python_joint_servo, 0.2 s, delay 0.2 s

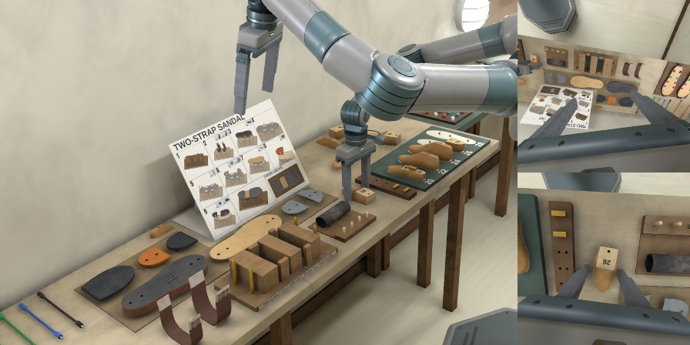R joints 70 13 -94 92 -110 83 -76, 554 22 7, -1 0 -100, 40 92 0, 69. L joints 115 60 -84 82 -85 108 -157, 624 501 489, 20 0 -98, 0 100 0, 128. Torso joints 748. Base. Camera -21 1701 1001, 42 -78 -46, -89 -44 -8
right.servo_j([1.217, 0.226, -1.636, 1.603, -1.921, 1.441, -1.324])
right.gripper.move(0.069)
left.servo_j([2.015, 1.048, -1.473, 1.432, -1.490, 1.887, -2.739])
left.gripper.move(0.128)
torso.move(0.748)
base.move(0.000, 0.000, 0.000)

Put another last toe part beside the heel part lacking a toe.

right.servo_j([1.213, 0.221, -1.644, 1.600, -1.933, 1.436, -1.328])
right.gripper.move(0.029)
